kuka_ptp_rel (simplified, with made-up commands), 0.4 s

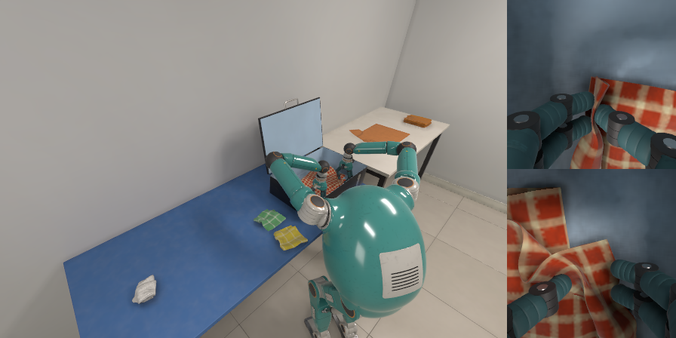R joints 116 72 -93 97 -81 75 23, 546 -251 29, 0 -1 -100, -90 -43 0, 32, tips 0 -26 146, 12 24 147, -12 24 147. L joints 127 45 -94 115 -84 71 121, 404 11 33, 0 -1 -100, 91 42 0, 0, tips 0 10 146, 12 -5 147, -12 -5 147. Torso joints 365. Base. Camera -578 661 1011, 80 -21 -56, -26 -97 -1

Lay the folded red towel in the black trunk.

R: PTP_REL {A1 1.95, A2 1.98, A3 1.32, A4 1.61, A5 1.42, A6 2.82, A7 0.05}
R: GRIP(32.6)
L: PTP_REL {A1 -0.37, A2 -0.18, A3 -0.23, A4 -0.17, A5 -0.44, A6 -0.23, A7 0.01}
L: GRIP(0.1)
